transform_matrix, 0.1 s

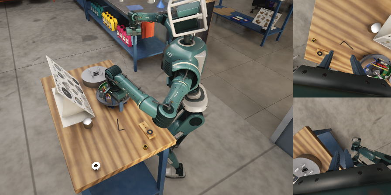R 385 -359 204, 0 0 -100, -97 -26 0, 16. L 383 358 206, 0 0 -100, 71 -70 0, 54. Base. Camera 179 1107 947, 5 -74 -67, -100 -8 1
right matrix: 0.255 -0.967 -0.004 0.385 -0.967 -0.255 0.002 -0.359 -0.003 0.004 -1.000 0.204; gripper: 0.016
left matrix: 0.705 0.709 0.000 0.383 0.709 -0.705 0.000 0.358 0.000 0.000 -1.000 0.206; gripper: 0.054
base: 0.000 0.000 0.000

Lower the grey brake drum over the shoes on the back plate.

right matrix: 0.255 -0.967 -0.003 0.385 -0.967 -0.255 -0.001 -0.359 0.000 0.003 -1.000 0.205
left matrix: 0.705 0.709 0.001 0.383 0.709 -0.705 0.001 0.359 0.001 0.000 -1.000 0.206
base: 0.021 -0.024 0.039
